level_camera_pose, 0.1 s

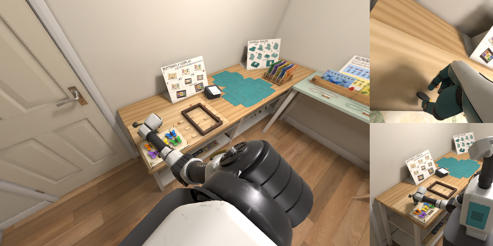R -201 700 549, 0 100 -1, -20 1 98, 11, tips 15 29 124, 15 65 126, 7 43 74, -10 40 66, -21 39 60. Base. Head -46 49. Camera 739, 0 75 66, 100 0 0
R450675387500600499480501598011t500500500i500500500m500500500r500500500l500500500 B500500500 E500500

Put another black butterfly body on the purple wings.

R450678387500600500480500598011
